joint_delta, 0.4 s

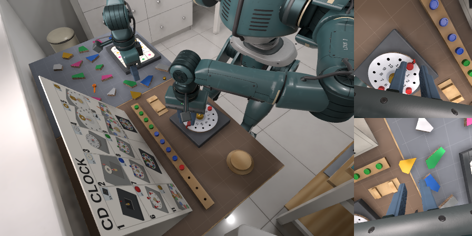R joints 114 41 -116 101 -74 78 74, 464 -195 856, -1 0 -100, -34 -94 1, 25. L joints 91 25 -91 94 -90 89 -81, 467 68 826, 0 0 -100, 50 -87 0, 25. Torso joints 260. Base. Camera 719 321 1332, -38 -45 -81, -71 70 -6

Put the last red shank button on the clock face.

R503500502499503504499500 L503504496298506500295500 T495 B500500500
